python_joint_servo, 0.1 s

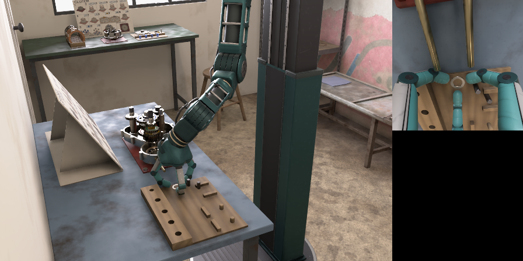R joints -43 8 77 -40 -80 -94, 385 189 804, 0 0 -100, -79 61 0, 35, tips 0 -26 136, 22 13 136, -22 13 136. Torso joints 790. Base. Camera 714 1111 1451, -36 -83 -43, -91 41 -3
arm.servo_j([-0.748, 0.141, 1.343, -0.698, -1.396, -1.647])
arm.gripper.move(0.035)
arm.move_thumb(0.000, -0.026, 0.136)
arm.move_index(0.022, 0.013, 0.136)
arm.move_middle(-0.022, 0.013, 0.136)
torso.move(0.790)
base.move(0.000, 0.000, 0.000)

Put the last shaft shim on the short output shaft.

arm.servo_j([-0.748, 0.142, 1.340, -0.698, -1.393, -1.645])
arm.gripper.move(0.027)
arm.move_thumb(0.000, -0.022, 0.136)
arm.move_index(0.019, 0.011, 0.136)
arm.move_middle(-0.018, 0.011, 0.136)
